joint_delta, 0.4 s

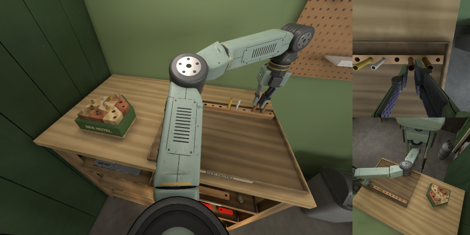R joints -3 113 89 72 68 97 -59, 707 -342 92, -1 -1 -100, -19 -98 1, 14. Torso joints 597. Base. Head 2 45. Camera 237 3 450, 71 2 -70, 3 -100 0

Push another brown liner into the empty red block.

R506518490474489524511496
